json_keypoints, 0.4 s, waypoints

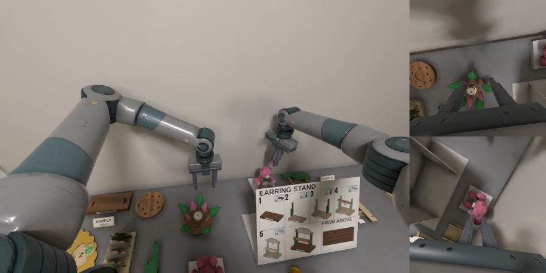R 777 -58 179, 0 0 -100, 62 78 0, 19. L 536 208 151, 0 0 -100, 52 -86 0, 69. Base. Camera 138 36 750, 74 32 -60, 39 -92 0
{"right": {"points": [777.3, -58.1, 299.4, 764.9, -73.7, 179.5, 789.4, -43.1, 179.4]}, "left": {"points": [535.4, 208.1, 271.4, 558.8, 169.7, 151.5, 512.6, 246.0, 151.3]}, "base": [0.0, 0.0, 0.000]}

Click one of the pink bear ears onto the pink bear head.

{"right": {"points": [777.0, -57.9, 271.4, 771.0, -66.2, 151.5, 783.4, -50.6, 151.4]}, "left": {"points": [535.2, 207.8, 271.4, 558.4, 170.0, 151.3, 512.2, 246.4, 151.5]}, "base": [0.1, -0.2, 0.000]}
